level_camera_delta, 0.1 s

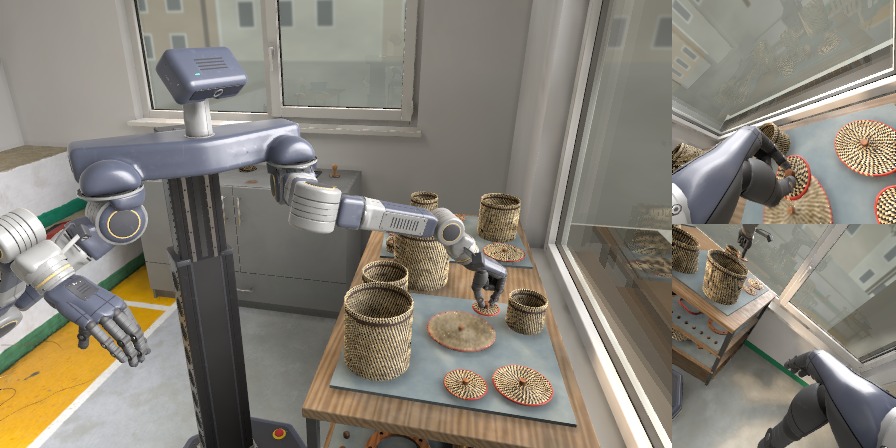R -384 490 636, 3 100 0, 97 -3 -23, 96, tips 15 -12 123, 21 106 124, 4 106 125, -13 107 122, -28 104 102. L 355 598 934, 4 100 1, -97 4 -24, 2, tips 15 -34 124, 16 -57 125, 7 -44 64, -10 -41 58, -21 -41 52. Base. Camera 752, 0 39 92, 100 1 0

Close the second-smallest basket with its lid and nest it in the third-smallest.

R500500500500500500500 L463467508501498501498t501486495i502514495m500499499r499499499l500500500 B500500500
